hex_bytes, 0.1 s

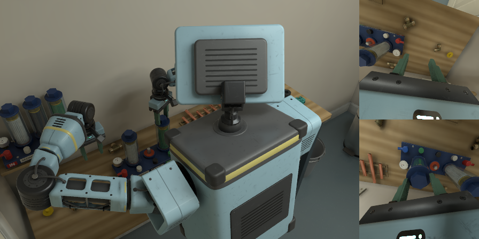R -99 970 1095, -1 100 -1, -54 -1 -84, 52. L -348 925 849, 0 100 0, -83 -1 -56, 52. Base. Camera 1190, -1 67 75, 100 2 0

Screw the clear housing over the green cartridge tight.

800800800800800800BA9800800800800800800873800800800
